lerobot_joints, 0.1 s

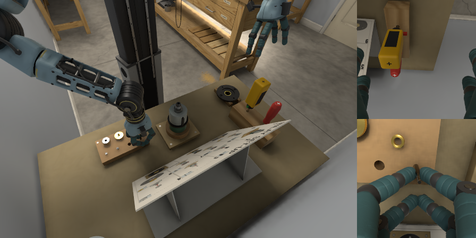R joints 10 55 -60 101 40 -60 -33, 301 -275 870, 0 0 -100, 17 99 0, 1, tips 19 -7 131, 19 10 131, -19 7 131, -19 -5 131. L joints 55 60 -74 128 53 -79 -31, 426 184 1122, 30 -5 -95, 15 99 0, 112, tips 19 66 131, 19 -66 131, -19 -66 131, -19 66 131. Torso joints 945. Base. Camera 631 -408 1442, -43 42 -80, 67 74 2
{"right_j1.pos": 10.2, "right_j2.pos": 55.5, "right_j3.pos": -60.3, "right_j4.pos": 100.8, "right_j5.pos": 39.8, "right_j6.pos": -59.8, "right_j7.pos": -32.9, "right_grip.pos": 1, "right_thumb_x.pos": 18.9, "right_thumb_y.pos": -7.3, "right_thumb_z.pos": 130.9, "right_index_x.pos": 18.6, "right_index_y.pos": 10.0, "right_index_z.pos": 131.0, "right_middle_x.pos": -18.6, "right_middle_y.pos": 7.5, "right_middle_z.pos": 130.5, "right_ring_x.pos": -18.6, "right_ring_y.pos": -4.5, "right_ring_z.pos": 130.6, "left_j1.pos": 55.4, "left_j2.pos": 59.9, "left_j3.pos": -73.7, "left_j4.pos": 127.7, "left_j5.pos": 53.0, "left_j6.pos": -79.5, "left_j7.pos": -31.4, "left_grip.pos": 100, "left_thumb_x.pos": 18.6, "left_thumb_y.pos": 66.1, "left_thumb_z.pos": 131.1, "left_index_x.pos": 18.6, "left_index_y.pos": -66.1, "left_index_z.pos": 131.0, "left_middle_x.pos": -18.6, "left_middle_y.pos": -66.1, "left_middle_z.pos": 131.0, "left_ring_x.pos": -18.6, "left_ring_y.pos": 66.1, "left_ring_z.pos": 131.0, "t1.pos": 944.5, "forward.pos": 0.0, "left.pos": 0.0, "turn_left.pos": 0.0}

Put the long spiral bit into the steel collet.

{"right_j1.pos": 10.2, "right_j2.pos": 56.9, "right_j3.pos": -59.9, "right_j4.pos": 103.2, "right_j5.pos": 40.3, "right_j6.pos": -60.9, "right_j7.pos": -32.3, "right_grip.pos": 0, "right_thumb_x.pos": 18.9, "right_thumb_y.pos": -1.9, "right_thumb_z.pos": 128.6, "right_index_x.pos": 18.6, "right_index_y.pos": 0.8, "right_index_z.pos": 127.0, "right_middle_x.pos": -18.6, "right_middle_y.pos": 1.8, "right_middle_z.pos": 127.6, "right_ring_x.pos": -18.6, "right_ring_y.pos": 1.6, "right_ring_z.pos": 127.5, "left_j1.pos": 55.4, "left_j2.pos": 59.9, "left_j3.pos": -73.7, "left_j4.pos": 127.7, "left_j5.pos": 53.0, "left_j6.pos": -79.5, "left_j7.pos": -31.4, "left_grip.pos": 100, "left_thumb_x.pos": 18.6, "left_thumb_y.pos": 66.1, "left_thumb_z.pos": 131.0, "left_index_x.pos": 18.6, "left_index_y.pos": -66.2, "left_index_z.pos": 131.0, "left_middle_x.pos": -18.6, "left_middle_y.pos": -66.2, "left_middle_z.pos": 131.0, "left_ring_x.pos": -18.6, "left_ring_y.pos": 66.2, "left_ring_z.pos": 131.0, "t1.pos": 944.6, "forward.pos": 0.0, "left.pos": 0.0, "turn_left.pos": 0.0}
